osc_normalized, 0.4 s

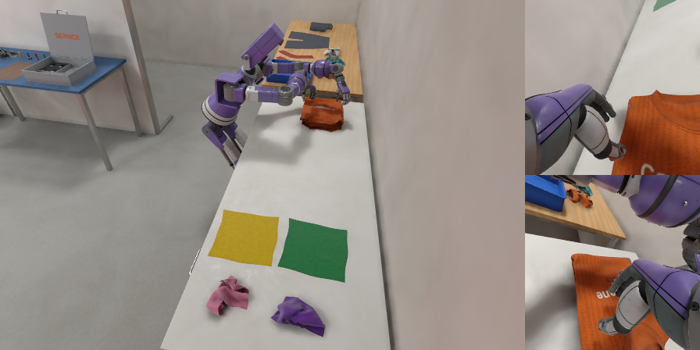R 421 277 948, 0 -1 -100, 50 86 0, 50, tips 15 15 124, 21 79 126, 4 80 126, -13 80 122. L 646 324 947, 0 0 -100, -79 62 0, 50, tips 15 -14 125, 21 -79 125, 4 -79 125, -13 -80 122. Base. Camera 885 -1688 1956, -28 70 -66, 92 39 2

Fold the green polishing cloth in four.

[0.000, 0.000, 0.000, 0.000, 0.000, 0.000, -0.04, 0.000, 0.000, 0.000, 0.000, 0.000, 0.000, 0.000, 0.000, 0.000, 0.000, 0.000, 0.000, 0.000, 0.000, 0.000, 0.000, 0.000, 0.000, -0.05, 0.000, 0.000, 0.000, 0.000, 0.000, 0.000, 0.000, 0.000, 0.000, 0.000, 0.000, 0.000, 0.086, -0.334, -0.001]
